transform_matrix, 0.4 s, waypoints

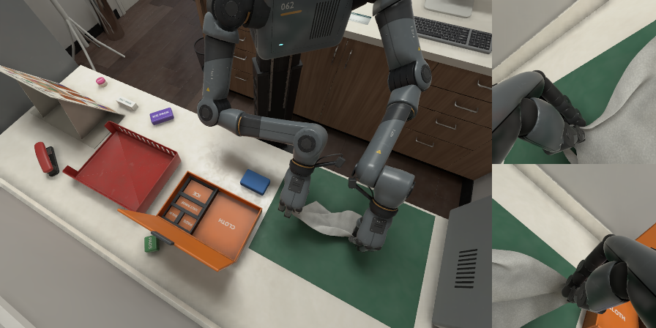R 578 -150 109, 8 -4 -100, 81 -57 8, 0, tips 13 45 123, 23 45 123, 6 55 125, -13 48 120. L 694 11 52, 1 -1 -100, -87 49 -1, 0, tips 16 -38 124, 24 -52 125, 6 -51 125, -13 -48 121. Base. Camera 747 -298 800, -45 5 -89, 22 97 -5
right matrix: 0.575 0.814 0.078 0.578 0.818 -0.575 -0.035 -0.150 0.016 0.084 -0.996 0.109; gripper: 0.000; thumb: 0.013 0.045 0.123; index: 0.023 0.045 0.123; middle: 0.006 0.055 0.125; ring: -0.013 0.048 0.120
left matrix: -0.492 -0.870 0.005 0.694 -0.870 0.492 -0.008 0.011 0.004 -0.008 -1.000 0.052; gripper: 0.000; thumb: 0.016 -0.038 0.124; index: 0.024 -0.052 0.125; middle: 0.006 -0.051 0.125; ring: -0.013 -0.048 0.121
base: 0.000 0.000 0.000

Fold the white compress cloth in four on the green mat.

right matrix: 0.576 0.814 0.078 0.578 0.817 -0.575 -0.035 -0.151 0.016 0.084 -0.996 0.108; thumb: 0.022 0.079 0.103; index: 0.022 0.029 0.114; middle: 0.006 0.041 0.119; ring: -0.012 0.048 0.120
left matrix: -0.506 -0.863 0.009 0.696 -0.863 0.505 -0.008 0.014 0.002 -0.011 -1.000 0.059; thumb: 0.022 -0.075 0.105; index: 0.022 -0.027 0.113; middle: 0.006 -0.039 0.119
